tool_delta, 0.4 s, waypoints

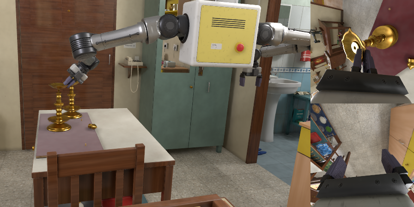R 575 271 1754, 0 100 0, 97 0 25, 94. L -450 305 1585, -65 72 -26, 64 70 31, 8. Base. Camera 560, 1 23 97, 100 -6 0

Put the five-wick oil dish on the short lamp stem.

R500500500 L501502503501500500492 B500500500
